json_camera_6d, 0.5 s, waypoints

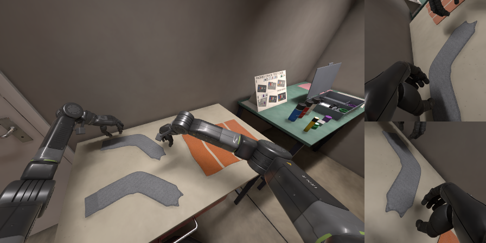R -80 108 641, -2 76 65, -67 -49 56, 34, tips 15 22 124, 21 72 126, 4 72 125, -12 73 122, -28 75 109. L -373 65 677, -3 68 74, -85 38 -38, 33, tips 15 -23 124, 21 -70 126, 4 -71 125, -12 -71 122, -27 -73 109. Base. Camera 713, 0 -78 -63
{"right": {"position": [-0.080, 0.108, 0.641], "rotation": [-0.746, 0.420, -0.517, -0.666, -0.490, 0.562], "gripper": 0.034, "thumb": [0.015, 0.022, 0.124], "index": [0.021, 0.072, 0.126], "middle": [0.004, 0.072, 0.125], "ring": [-0.012, 0.073, 0.122], "little": [-0.028, 0.075, 0.109]}, "left": {"position": [-0.373, 0.065, 0.677], "rotation": [0.534, 0.632, -0.561, -0.845, 0.379, -0.377], "gripper": 0.033, "thumb": [0.015, -0.023, 0.124], "index": [0.021, -0.070, 0.126], "middle": [0.004, -0.071, 0.125], "ring": [-0.012, -0.071, 0.122], "little": [-0.027, -0.073, 0.109]}, "base": [0.000, 0.000, 0.000]}

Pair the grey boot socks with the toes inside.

{"right": {"position": [-0.145, 0.138, 0.662], "rotation": [-0.640, 0.485, -0.596, -0.768, -0.428, 0.477], "gripper": 0.035, "thumb": [0.015, 0.022, 0.124], "index": [0.021, 0.072, 0.126], "middle": [0.004, 0.072, 0.125], "ring": [-0.012, 0.073, 0.122], "little": [-0.028, 0.075, 0.109]}, "left": {"position": [-0.426, 0.101, 0.704], "rotation": [0.328, 0.718, -0.613, -0.945, 0.257, -0.204], "gripper": 0.033, "thumb": [0.015, -0.022, 0.124], "index": [0.021, -0.071, 0.125], "middle": [0.004, -0.071, 0.124], "ring": [-0.012, -0.071, 0.122], "little": [-0.027, -0.074, 0.110]}, "base": [0.001, 0.000, 0.001]}
